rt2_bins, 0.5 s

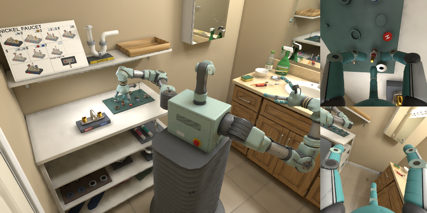R 397 -250 293, 29 95 -9, 95 -30 -4, 142, tips 0 -82 147, 71 41 147, -71 41 147. L 38 651 50, 0 15 -99, 15 -98 -15, 34, tips 0 25 133, 22 -12 133, -22 -12 133. Base. Camera -793 -466 861, 63 56 -54, 66 -75 -1

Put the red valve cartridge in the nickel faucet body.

0 128 128 128 128 128 128 0 128 128 128 128 128 128 128 128 128 128 130 115 105 127 128 193 128 128 128 128 128 128 128 128 128 128 128 128
